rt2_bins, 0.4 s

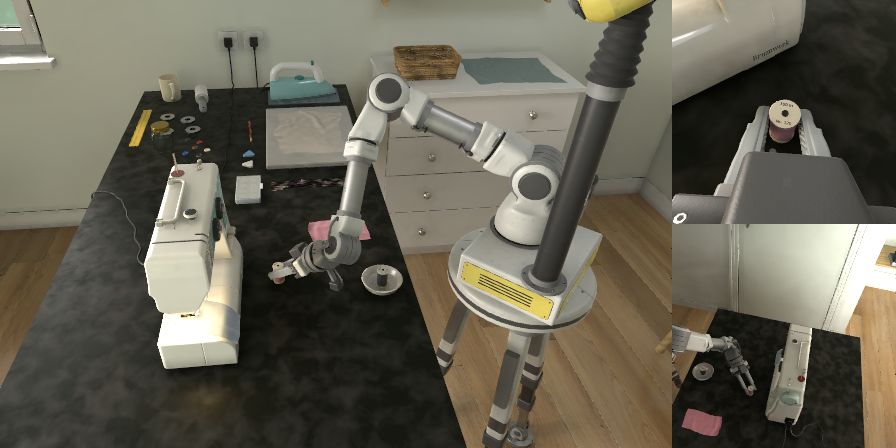R 471 348 781, 76 7 -64, 9 -100 0, 29. Camera -231 1005 1629, 50 -63 -59, -78 -63 1

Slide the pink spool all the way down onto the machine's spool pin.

0 131 130 143 128 128 130 202
